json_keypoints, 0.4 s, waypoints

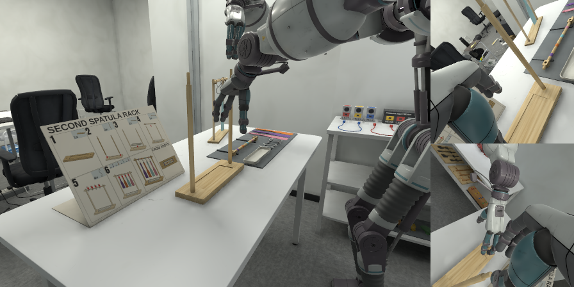R 624 143 457, 10 -2 -99, -11 99 -3, 33, tips 21 31 153, 33 85 154, 9 85 155. L 592 314 240, 11 2 -99, -69 72 -7, 119, tips 21 14 152, 30 -127 154, 6 -131 155. Base. Camera 420 1089 420, 27 -91 -30, -96 -28 -1
{"right": {"points": [612.1, 144.8, 576.6, 627.1, 116.0, 458.1, 621.3, 169.1, 456.5], "thumb": [21.0, 31.4, 153.3], "index": [33.3, 85.1, 154.3], "middle": [9.0, 85.4, 154.6]}, "left": {"points": [578.6, 311.8, 359.1, 544.0, 364.0, 235.3, 639.9, 263.8, 244.4], "thumb": [21.2, 13.9, 151.7], "index": [29.9, -127.4, 154.3], "middle": [5.9, -130.7, 154.5]}, "base": [0.0, 0.0, 0.000]}

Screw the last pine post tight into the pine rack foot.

{"right": {"points": [635.8, 135.2, 561.0, 639.1, 108.3, 441.0, 632.4, 161.3, 440.9], "thumb": [21.1, 31.7, 153.0], "index": [33.2, 84.6, 154.3], "middle": [9.0, 84.9, 154.8]}, "left": {"points": [651.0, 324.1, 247.7, 591.1, 349.0, 125.1, 720.6, 298.8, 130.4], "thumb": [21.2, 13.3, 152.2], "index": [29.8, -129.3, 153.8], "middle": [6.0, -130.3, 154.9]}, "base": [0.0, -0.2, 0.000]}
